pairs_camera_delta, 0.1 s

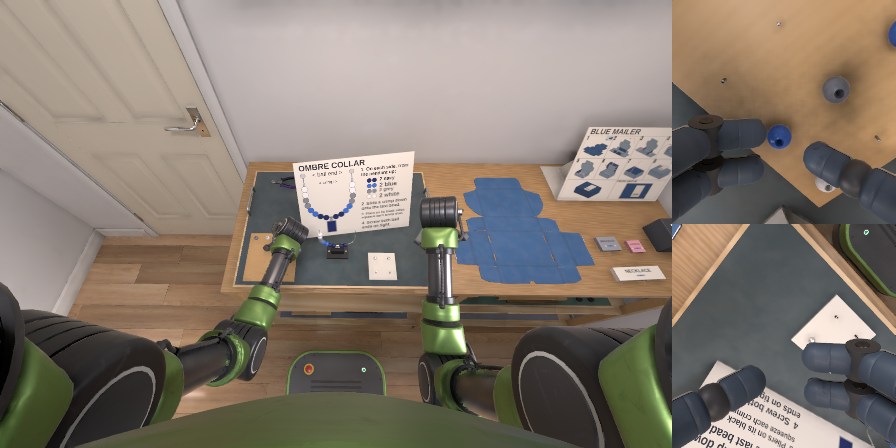R 278 43 831, 0 51 86, -68 64 -37, 20, tips 0 -19 129, 12 18 131, -12 18 131. L -176 90 1025, 0 50 87, -66 -65 37, 20, tips 0 20 129, 12 -18 131, -12 -18 130. Base. Camera 1769, 0 -50 -87

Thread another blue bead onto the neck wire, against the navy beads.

R: position x=+0 y=+0 z=+0 grip=+1 thumb thumb_x=+0 thumb_y=+0 thumb_z=+0 index index_x=+0 index_y=+0 index_z=+0 middle middle_x=+0 middle_y=+0 middle_z=+0 | L: position x=+0 y=+10 z=+15 grip=+1 thumb thumb_x=+0 thumb_y=-1 thumb_z=+0 index index_x=+0 index_y=-1 index_z=+0 middle middle_x=+0 middle_y=+1 middle_z=+0 | base forward=+0 left=+0 turn_left=+0.0
